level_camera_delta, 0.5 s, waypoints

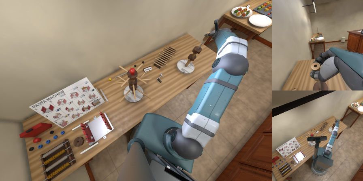R 582 489 728, -21 66 73, 96 -1 29, 21, tips 15 27 124, 24 62 125, 6 65 125. Base. Camera 1737, 0 90 43, 100 0 0

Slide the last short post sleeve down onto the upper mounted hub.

R500565500500500500486t500510498i498495498m500494498 B500500500
